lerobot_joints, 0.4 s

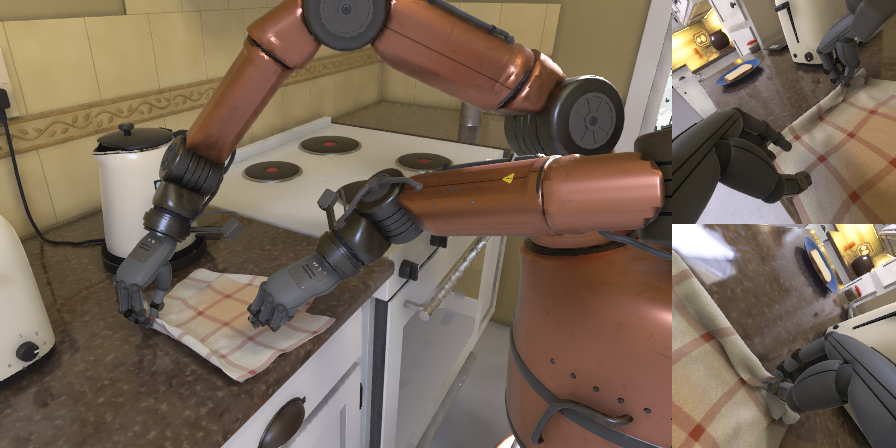R joints 41 42 -26 85 74 37 -119, 402 -599 939, 1 -6 -100, 100 0 1, 0, tips 12 37 103, 16 47 105, 3 44 104, -11 40 102. L joints -33 94 50 75 -130 54 123, 339 -434 965, -4 -46 -89, -96 27 -9, 17, tips 13 -19 104, 13 -60 105, 6 -36 62, -8 -34 55. Torso joints 202. Camera 740 -80 1353, -76 -48 -43, -53 85 0
{"right_j1.pos": 41.0, "right_j2.pos": 42.1, "right_j3.pos": -26.1, "right_j4.pos": 85.2, "right_j5.pos": 74.5, "right_j6.pos": 36.6, "right_j7.pos": -119.2, "right_grip.pos": 0, "right_thumb_x.pos": 12.5, "right_thumb_y.pos": 37.1, "right_thumb_z.pos": 102.7, "right_index_x.pos": 15.9, "right_index_y.pos": 47.3, "right_index_z.pos": 105.3, "right_middle_x.pos": 2.9, "right_middle_y.pos": 44.3, "right_middle_z.pos": 104.1, "right_ring_x.pos": -10.5, "right_ring_y.pos": 40.3, "right_ring_z.pos": 102.4, "left_j1.pos": -32.9, "left_j2.pos": 94.2, "left_j3.pos": 49.9, "left_j4.pos": 75.1, "left_j5.pos": -130.5, "left_j6.pos": 54.2, "left_j7.pos": 123.3, "left_grip.pos": 21, "left_thumb_x.pos": 12.8, "left_thumb_y.pos": -19.1, "left_thumb_z.pos": 104.1, "left_index_x.pos": 12.8, "left_index_y.pos": -60.1, "left_index_z.pos": 104.9, "left_middle_x.pos": 5.6, "left_middle_y.pos": -36.4, "left_middle_z.pos": 62.5, "left_ring_x.pos": -8.4, "left_ring_y.pos": -33.7, "left_ring_z.pos": 55.3, "t1.pos": 201.9}

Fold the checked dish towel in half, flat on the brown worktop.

{"right_j1.pos": 41.2, "right_j2.pos": 42.4, "right_j3.pos": -25.9, "right_j4.pos": 85.1, "right_j5.pos": 74.8, "right_j6.pos": 36.5, "right_j7.pos": -119.5, "right_grip.pos": 0, "right_thumb_x.pos": 15.5, "right_thumb_y.pos": 56.6, "right_thumb_z.pos": 92.9, "right_index_x.pos": 16.8, "right_index_y.pos": 33.1, "right_index_z.pos": 99.3, "right_middle_x.pos": 3.6, "right_middle_y.pos": 39.1, "right_middle_z.pos": 101.5, "right_ring_x.pos": -10.5, "right_ring_y.pos": 40.2, "right_ring_z.pos": 102.3, "left_j1.pos": -34.5, "left_j2.pos": 95.6, "left_j3.pos": 51.5, "left_j4.pos": 80.0, "left_j5.pos": -126.5, "left_j6.pos": 62.1, "left_j7.pos": 124.7, "left_grip.pos": 11, "left_thumb_x.pos": 12.7, "left_thumb_y.pos": -24.4, "left_thumb_z.pos": 104.1, "left_index_x.pos": 12.8, "left_index_y.pos": -54.6, "left_index_z.pos": 105.0, "left_middle_x.pos": 5.6, "left_middle_y.pos": -36.4, "left_middle_z.pos": 62.6, "left_ring_x.pos": -8.4, "left_ring_y.pos": -34.2, "left_ring_z.pos": 55.1, "t1.pos": 204.5}
